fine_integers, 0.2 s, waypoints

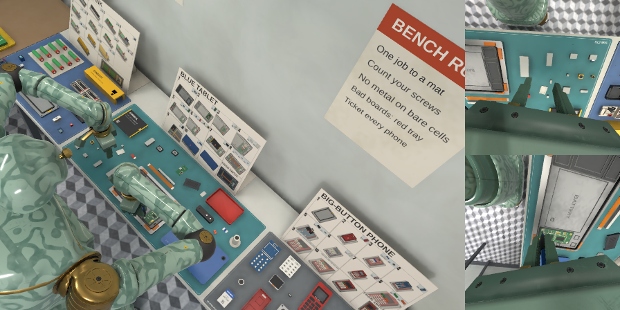R 352 -53 70, 7 -16 -98, 91 41 -1, 11. L 406 210 85, 0 0 -100, 18 98 0, 43. Base. Camera 57 -499 1282, 48 27 -84, 68 -72 15
35180,-5262,6960,16202,25172,-1496,1097,40612,21027,8474,-2849,-31255,14,4313,0,0,0

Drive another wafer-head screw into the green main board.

35188,-5351,6819,16666,24914,-1412,0,40619,21012,8474,-2849,-31254,14,4313,1,-7,-3
